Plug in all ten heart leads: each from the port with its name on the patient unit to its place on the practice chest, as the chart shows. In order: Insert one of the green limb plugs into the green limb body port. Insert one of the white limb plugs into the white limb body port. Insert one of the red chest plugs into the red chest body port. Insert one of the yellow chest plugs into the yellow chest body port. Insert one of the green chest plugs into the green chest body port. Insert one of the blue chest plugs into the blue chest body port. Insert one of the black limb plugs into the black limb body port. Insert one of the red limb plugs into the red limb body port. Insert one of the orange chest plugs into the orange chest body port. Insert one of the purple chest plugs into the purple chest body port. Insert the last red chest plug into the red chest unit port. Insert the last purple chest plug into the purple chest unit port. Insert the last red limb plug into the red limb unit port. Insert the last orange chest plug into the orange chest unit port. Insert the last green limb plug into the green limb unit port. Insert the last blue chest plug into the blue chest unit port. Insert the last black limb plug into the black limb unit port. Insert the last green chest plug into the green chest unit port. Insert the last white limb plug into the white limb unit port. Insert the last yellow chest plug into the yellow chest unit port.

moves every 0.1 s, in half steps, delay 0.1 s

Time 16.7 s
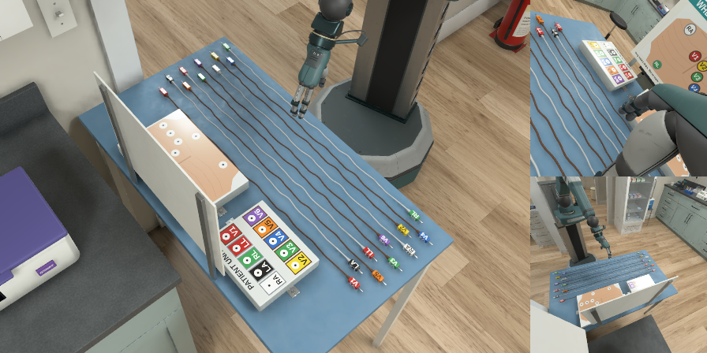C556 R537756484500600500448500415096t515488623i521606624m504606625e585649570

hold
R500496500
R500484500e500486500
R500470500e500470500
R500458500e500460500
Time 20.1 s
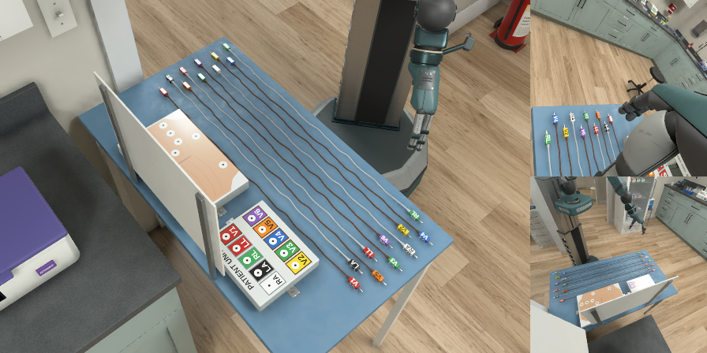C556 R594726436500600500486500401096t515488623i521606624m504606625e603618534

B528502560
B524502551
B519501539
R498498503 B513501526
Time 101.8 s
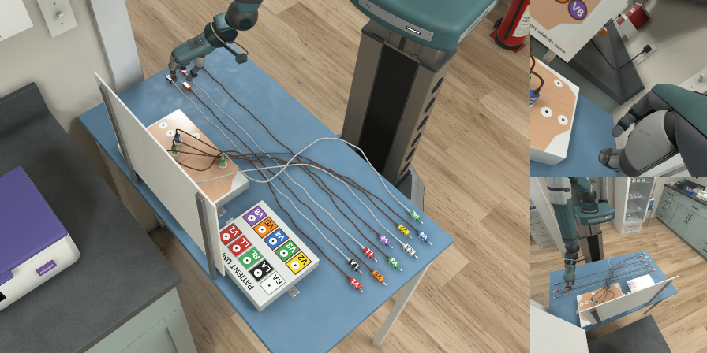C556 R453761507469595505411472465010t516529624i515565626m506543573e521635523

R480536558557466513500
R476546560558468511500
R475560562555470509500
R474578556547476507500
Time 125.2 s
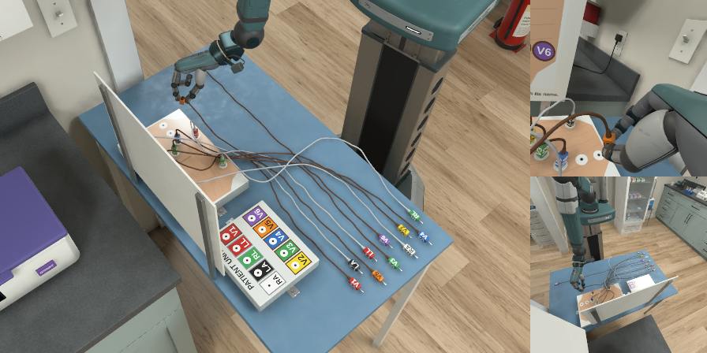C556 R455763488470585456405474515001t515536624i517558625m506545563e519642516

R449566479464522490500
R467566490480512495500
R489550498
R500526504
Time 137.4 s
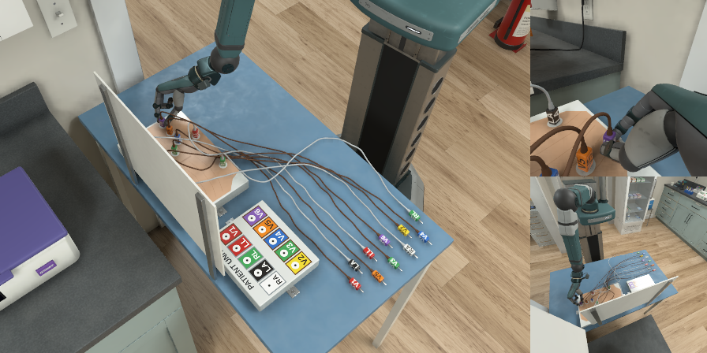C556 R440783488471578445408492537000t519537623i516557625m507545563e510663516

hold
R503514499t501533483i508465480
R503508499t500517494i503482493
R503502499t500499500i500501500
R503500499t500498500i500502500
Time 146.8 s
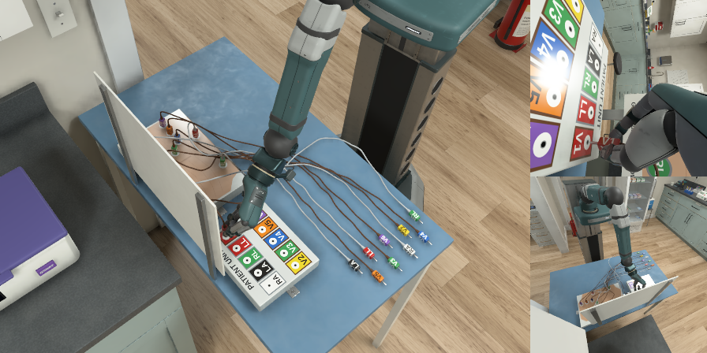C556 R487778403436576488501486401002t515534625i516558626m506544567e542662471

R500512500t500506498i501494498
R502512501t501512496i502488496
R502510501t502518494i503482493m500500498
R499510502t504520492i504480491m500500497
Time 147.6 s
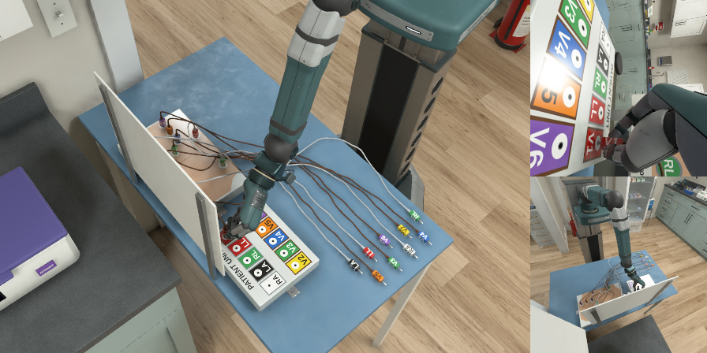C556 R487782403435575488502485401000t513537623i517557625m506544564e541666471

R500518504t509535481i508463477m500501499
R500520504i508463478
R498522503
hold
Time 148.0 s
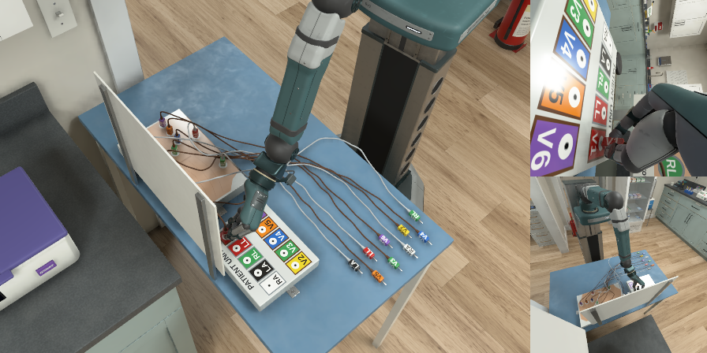C556 R487783403435575487502485401000t512537623i516557625m506545563e541667471

hold
R500506504t507525489i505472487
R500500504t502508498i501491497
R498500503t500498500i500501500
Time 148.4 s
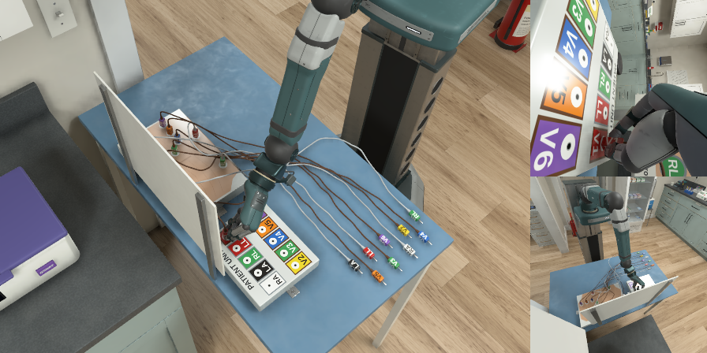C556 R487783403435575488502485401000t512537623i516558626m506545563e541667471

R498500503t499496500i499503500
Rt500495500i500504500m500500501
R501496503t501494501i499504499m500501503
R511478504t502496501m500499507
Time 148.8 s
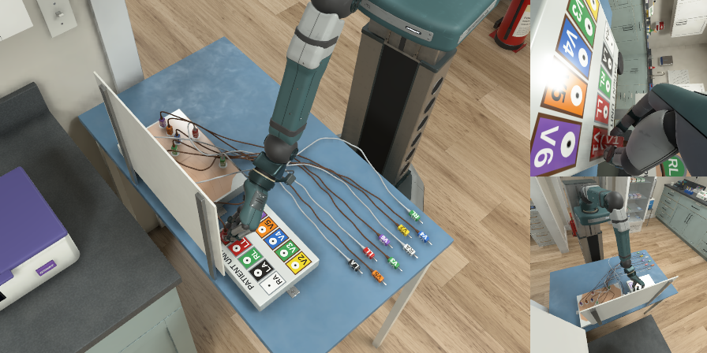C556 R487783404436576488501486401007t512532623i515563626m507545564e541666471

R525456508500498500500t502497501i499502499m500499504
R536430521t502499501m500498507
R542412534499498497500i500499500
R558412536493504489500t501500500m500500505
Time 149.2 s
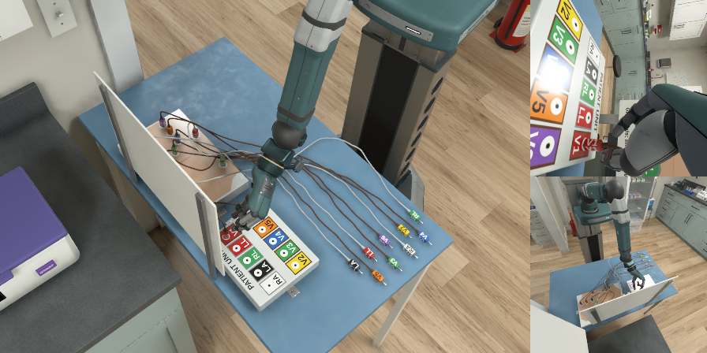C556 R493771407436576487503485401010t514529624i515565625m507543570e544656472

R576424533484510476500t501499500i500500501
R593452520476518462500
R603480507471522450500
R602500500468524444500
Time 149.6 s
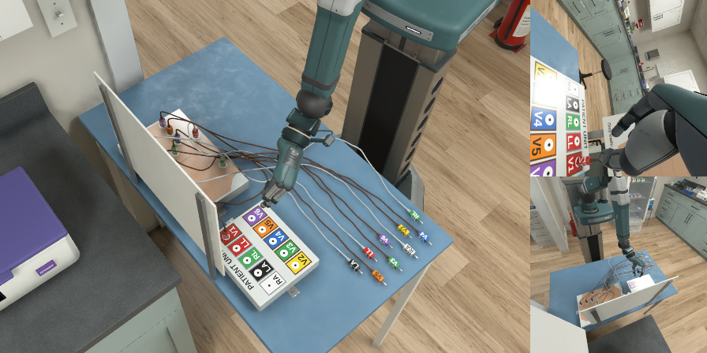C556 R512758412452586481489472404011t515529625i515566626m507544574e551638477

R600508499468526444500i500500499
R598514502470524445500
R598516507471524443500
R596518510472524442500
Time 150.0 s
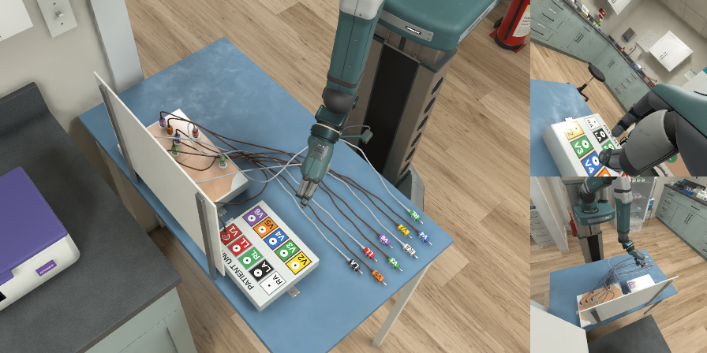C556 R534760412485593465458462417011t515529625i515565625m507544574e559636474

R594520514475524441500
R591524514477524440500
R589532515477522440500
R589548511478522438500
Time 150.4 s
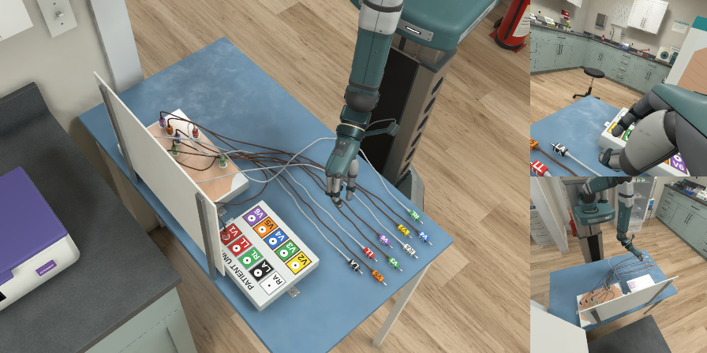C556 R558766415521581446427477436011t515529625i515565625m507544574e567643466

R584562503480520439500
R566580486486514450500
R549590473492510463500
R532576473495506476500
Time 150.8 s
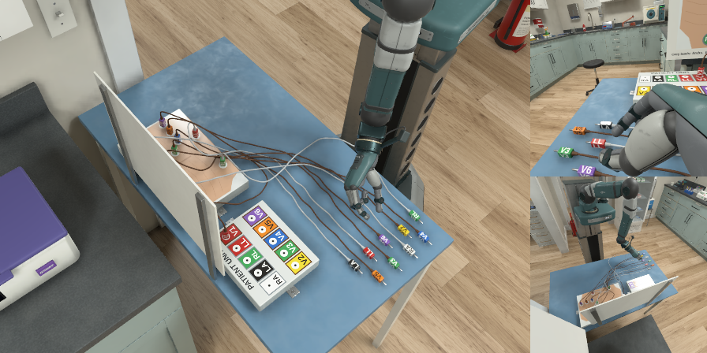C556 R573779413540564435416499446011t515529625i515565625m507544574e572658459

R521552480496504486500
R510526492498502492500
hold
R498500499
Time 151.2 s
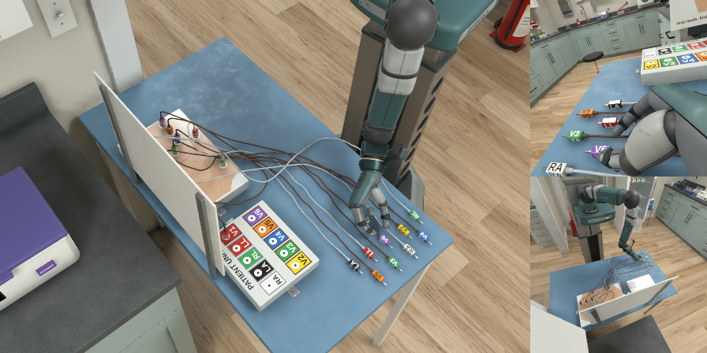C556 R577789410545558432415506448011t515529625i515565625m507544574e576671455

R498500499
R501502498t500501500
R505512491499498502500t500505499i500496499
R512522484501496503500t500501500i500498500
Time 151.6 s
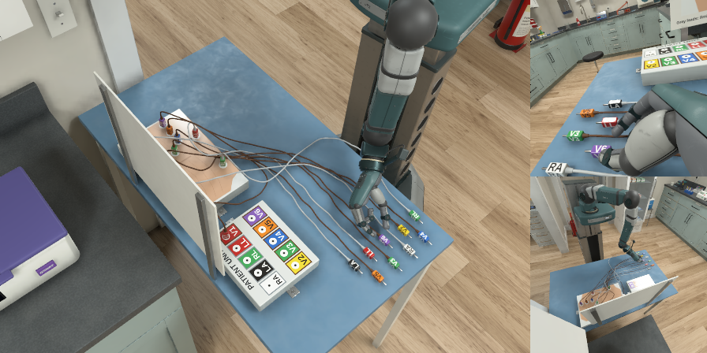C556 R577789409545558433415506448011t515529625i515565625m507544574e576671455

R513522482502496501500t500505499i501496499
R510516487t500503500i500498501
R504508493i500497500
R501502498500500500500t500503501i500498501
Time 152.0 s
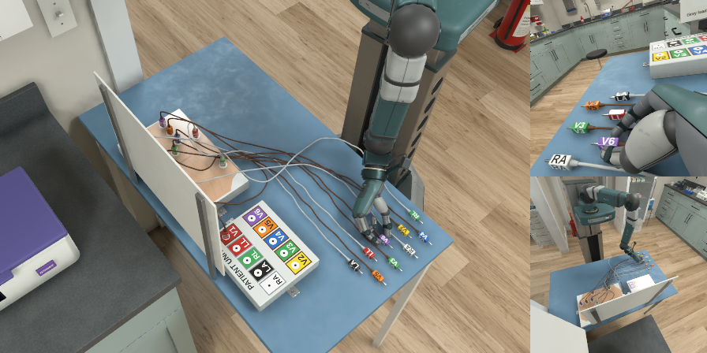C556 R579794406547559434416506446004t515533624i516562625m507544574e578675455

R500502500t500499500i500499500
Rt500506498i501494498m500500499
Rt501513495i502488495m500500497
Rt502517494i503484494
Rt501510497i501491497m500500497
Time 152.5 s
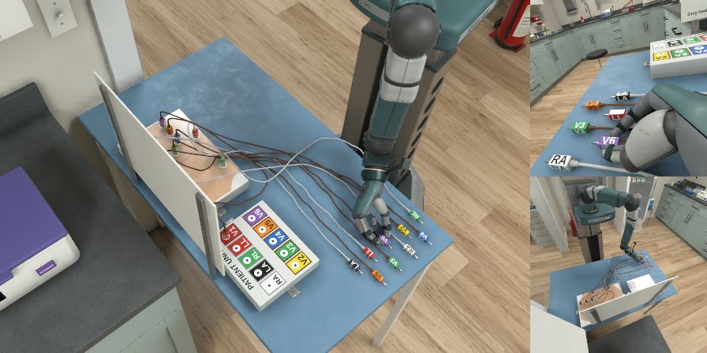C556 R579794406547559434416506446001t515535624i516559625m507544573e578675454

Rt500505499i500495499m500500497
Rm500500497
Rm500500497
R500498500t501509497i501493498m500500497
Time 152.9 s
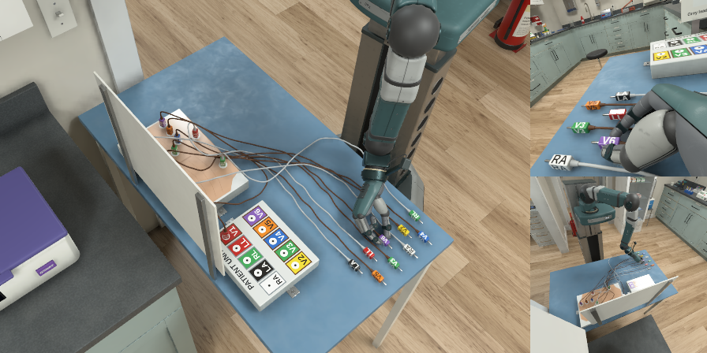C556 R579794406547559434416506446002t515535624i516559625m507544569e578675454

R498478503501498503500t501511496i501491497m500500497
R494452506502496508500t501506498i501495498m500500497
R483424506503494518500m500500497
R467410508505492526500m500500497
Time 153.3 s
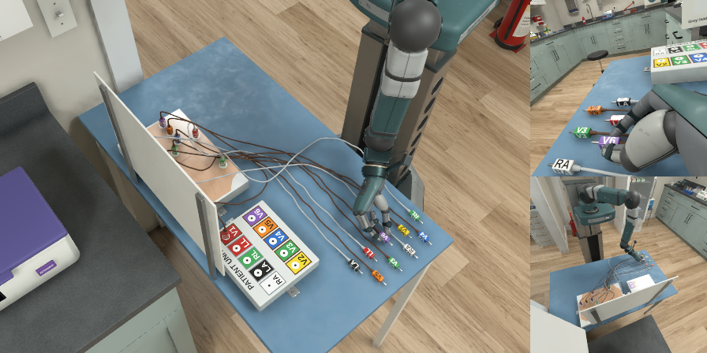C556 R578787407545562436417503444001t515535624i516559625m507544565e577665456

R439418508511488541500t501507498i501494498m500501498
R413434506516484551500t501508497i501492497
R398450507520484556500t501506498i501494498
R393462511524482558500t500508498i501492498
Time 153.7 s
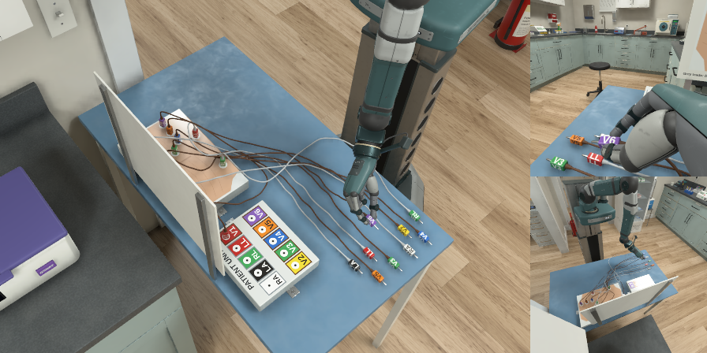C556 R565772408531577444423485438002t516535624i516559625m507545563e570650462

R392468518525480556500t501510497i502491497
R392472522526480555500t501512496i502489496
R393474527528480554500t501514495i502487495
R393476532531478553500t501515495i502485495
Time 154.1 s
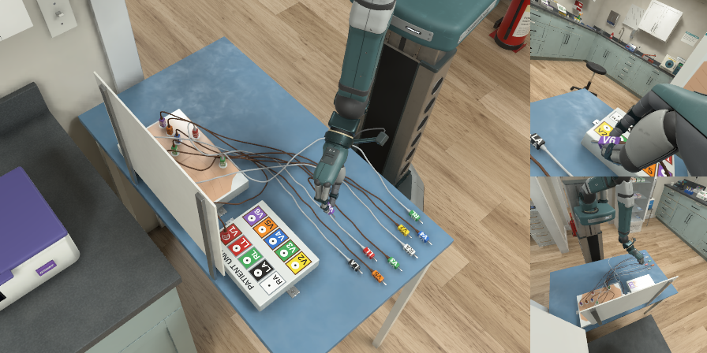C556 R538765413496593465447468422001t516536624i516559625m507545563e559638473

R395478533534476553500
R396484531535474551500t501515495
R402500516535472551500
R414520500534468548500
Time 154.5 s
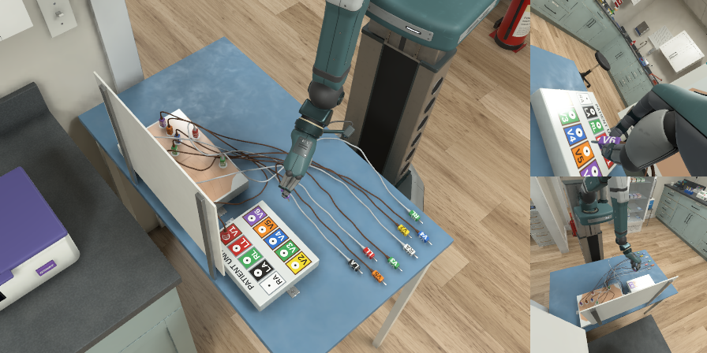C556 R518761420468593482471473408001t516536624i516558625m507545563e553634478

R436548478530470539500
R459570464523474528500
R480568474511484516500
R496552491
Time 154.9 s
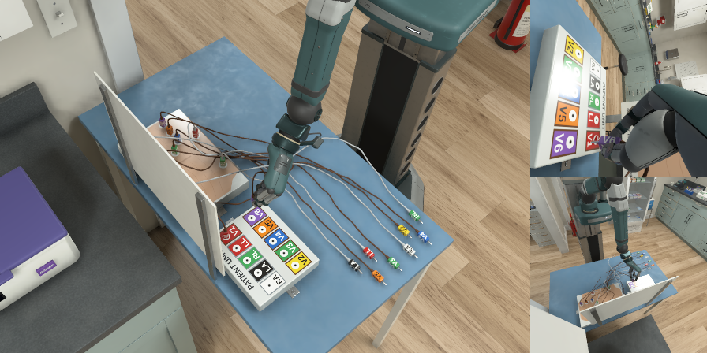C556 R502772415443582492500491400001t516536624i516559625m507545563e546648474

R503526499500500500500
R502508501t501510497i502490496
Rt500505498i501494498
hold
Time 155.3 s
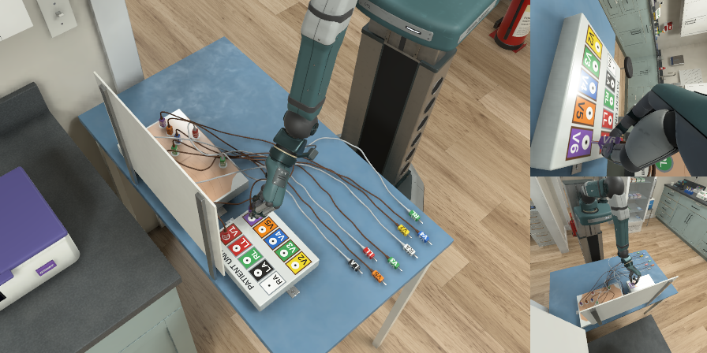C556 R501777415442581492501491400001t516536624i516559625m507545563e545652473

hold
Ri501494498
R500502500t501511497i501490497
R500506500501498503500t501515495i502486495
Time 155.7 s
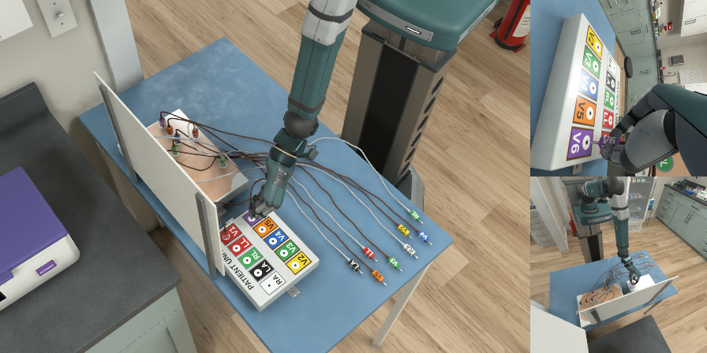C556 R501777415442581492501491400002t516535624i516559625m507545563e545652473

R502510501
R502512501
R499512502t502515495i503485494
R499510502t502516495i503484494
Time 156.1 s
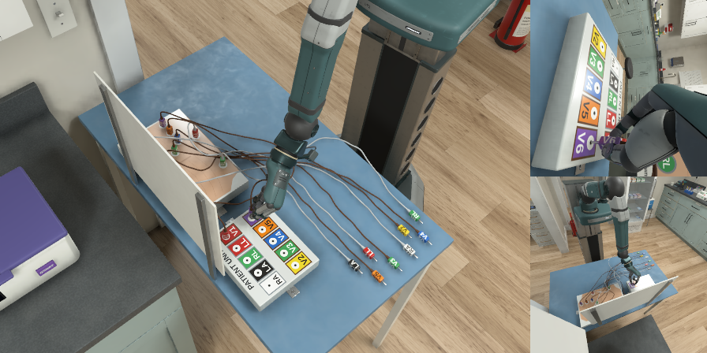C556 R502779415442581492502491400001t516536623i516559625m507545563e545653472

R502510501
R501512503t502520492i503480491
R501514503t503526489i504474488
R499514502498502499500t504529486i506471485
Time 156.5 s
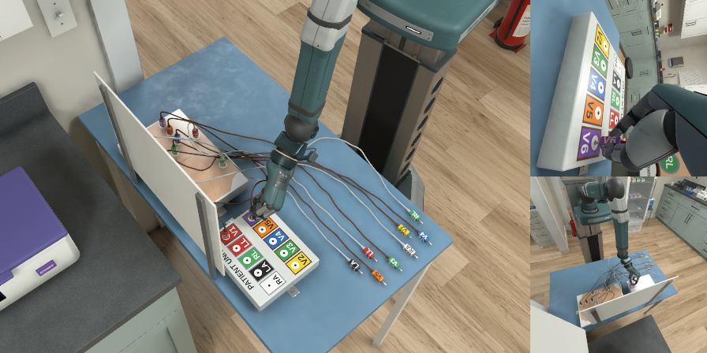C556 R502781415441581492502491400000t515536624i516559625m507545563e545655472

R500516504t506532484i507468483
R500518504t506535481i507465479
R500520504
R500522504
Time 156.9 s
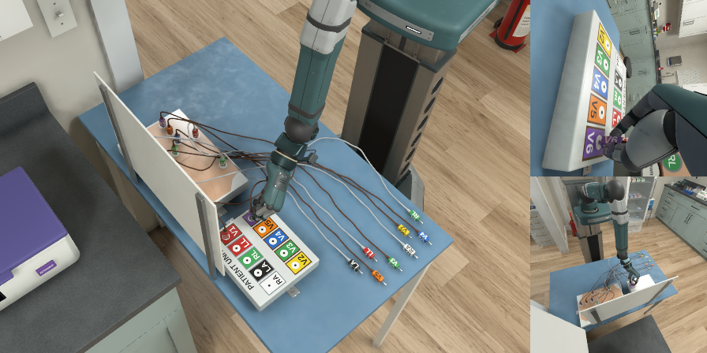C556 R502782415441580491501490401000t514538623i516559625m507545563e544657471

R498520503t508534482
R500516504503500499500
hold
hold
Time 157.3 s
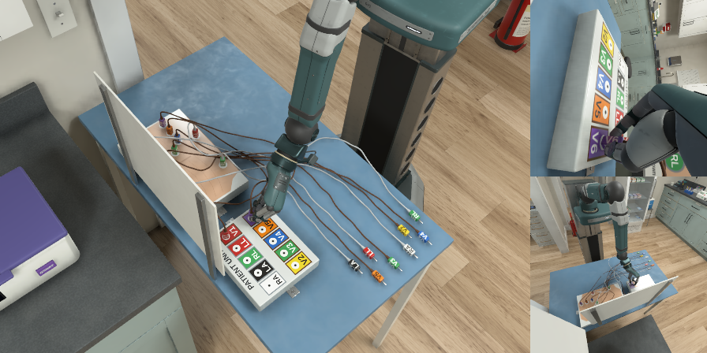C556 R502783416441580491501490401000t513538623i516559625m507545563e544658471

R498506503t504518493i503480492
R498500503t501500500i500499500
R498500503t500498500i500502500
R498500503t500496500i500504500
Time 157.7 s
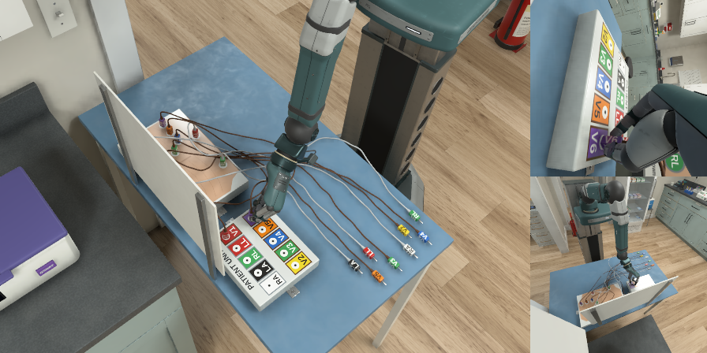C556 R502783416441581492501491400002t514537623i515561625m507545563e544657471

hold
R502496501
R512478503500498500500
R522456506
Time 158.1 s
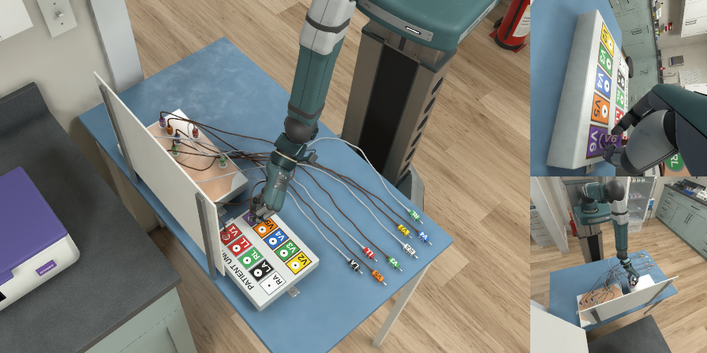C556 R503781416442581492502491400006t513534623i515564625m507545563e545655472

R529430517500498500500
R537412529499500497500t500497500i500499500m500500502
R547412530493506489500t501496501m500498504
R556422524484514476500t501495501i500501500m499498508
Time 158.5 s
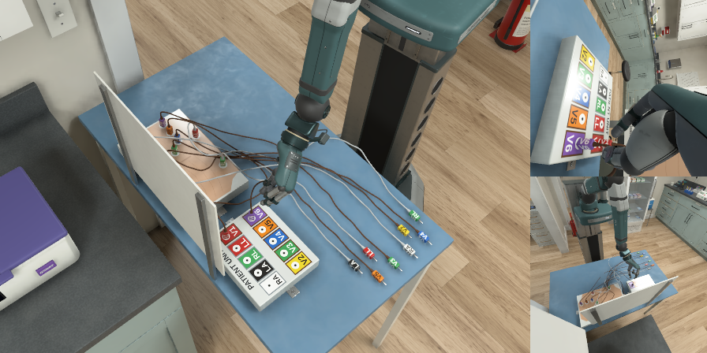C556 R509766420443582490502489401007t513533623i516564625m507545564e549642475

R560450505476524465500m499499504
R563480488471530455500m500500502
R562500481468532451500m500500502
R562508478468532451500t501499500m500500502
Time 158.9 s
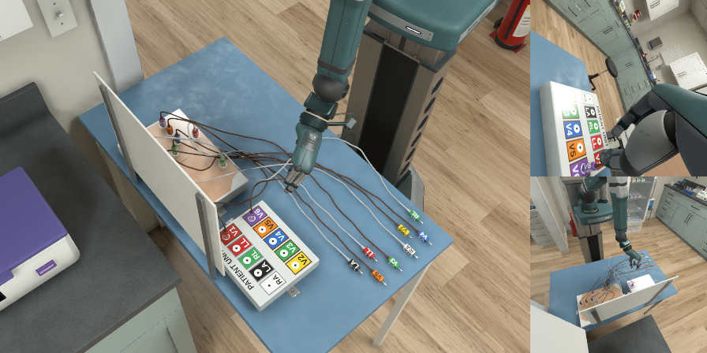C556 R524757420466592482478474406010t514529624i516565625m506544569e556631479

R562512478469530449500m500500502
R562516478470530448500m500500502
R562522478472530449500m500500502
R563526479473528447500m500500502
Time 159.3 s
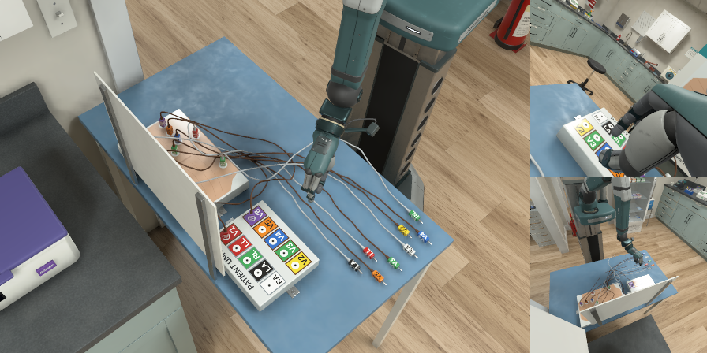C556 R538761415496594465446469422011t515528624i516565625m506543571e560634475

R563530479474528445500m500500502
R563536479474528445500m500500502
R565550476474526445500
R566564474477524445500
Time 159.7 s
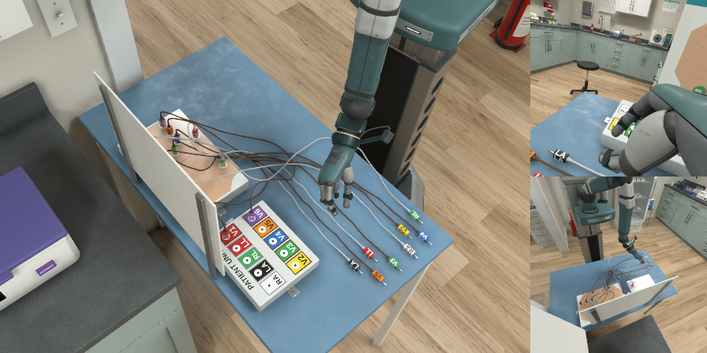C556 R555769409526578444419486443011t515528624i516565625m506543574e565646465

R556578468483518455500
R543584467489510468500
R530572473492506479500
R518552481495504485500
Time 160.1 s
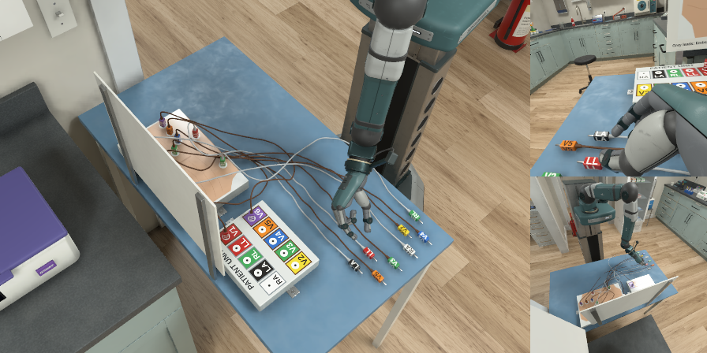C556 R565785402540563433413504452011t515528624i516565625m506543574e570665457

R508526491
R501508498
hold
hold
hold
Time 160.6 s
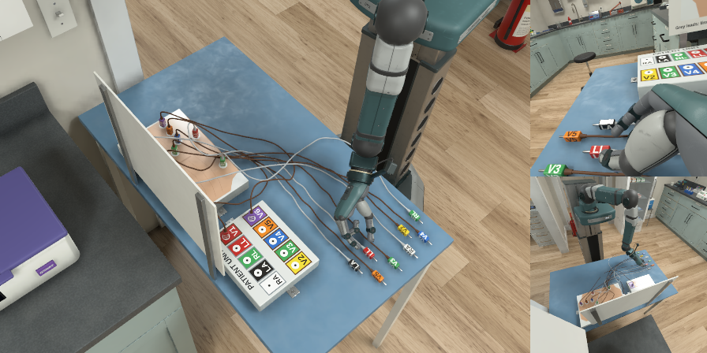C556 R566789401541562433412506452011t515528624i516565625m506543574e571669457

hold
R508510491500498500500t500502500i500498500
R513520482500496500500t501507498i501493498m500501498
R512522484t500502500i500498500m500501500
R509518489500498500500t500507498i500493498m500500498
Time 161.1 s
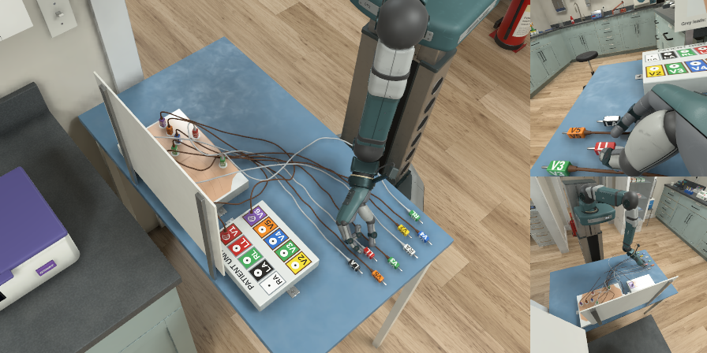C556 R568792398542562433413506451006t516532623i516561624m506544573e572672456

R506508494t499500501i499499501m500500501
R504504498t500501501i500498501m500500501
Rt500499500i500501500
Rt501509498i502491497m500500498
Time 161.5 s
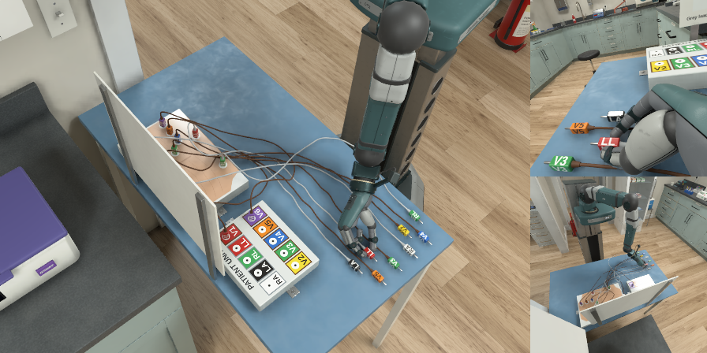C556 R569793397543561434414506450004t515533624i516560625m507544574e573674455

Rt501516495i502485494m500500497
R500500500500500500500t501511497i502489497
Rt500505499i500495499m500500497
Ri501495499m500500497
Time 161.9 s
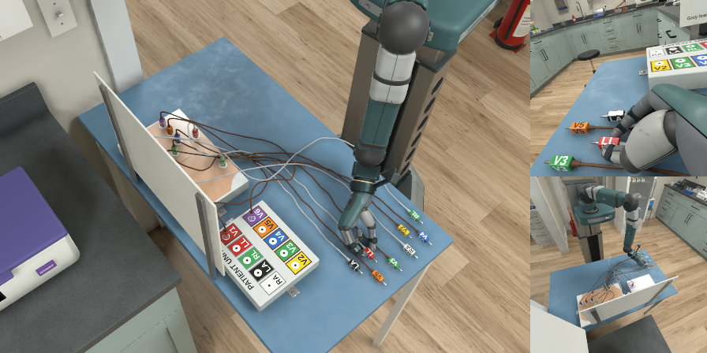C556 R570794397543561434414506450001t516535623i516558625m507544571e573674455

Rm500500497
Rt501507498i501494498m500500497
hold
Rm500500497
hold
Rm500500497
hold
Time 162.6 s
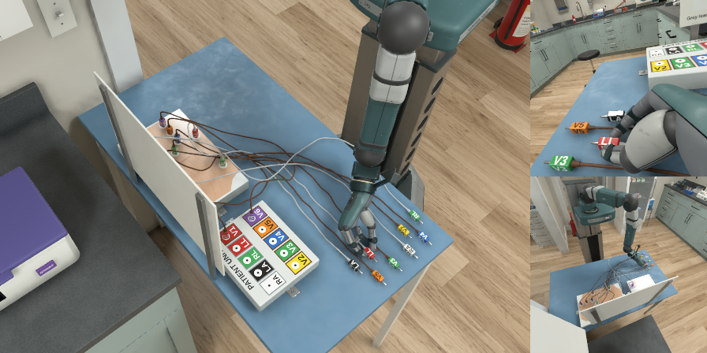C556 R569794397543561434414506450002t516534624i516558625m507544565e573674455

hold
R499478502501498503500m500501498
R495452504502496508500
R484428507504492516500
R469412505508490526500
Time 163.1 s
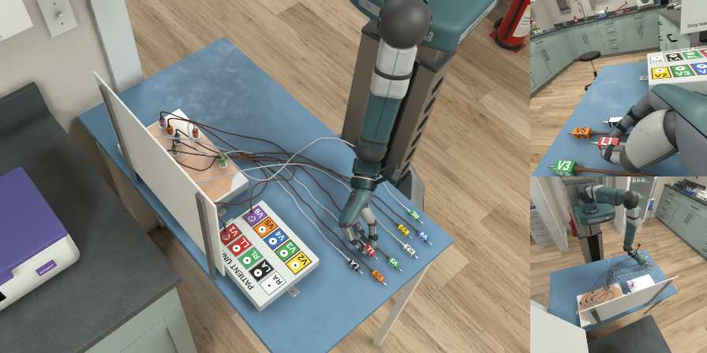C556 R569789398542563435414504449002t516534624i516558625m507545563e572669456

R442418500513484540500t500508498i501493498
R417434495518480552500t500510497i501491497
R404450494519478558500t500508498i501493498
R397460497523476560500t501509497i502491497
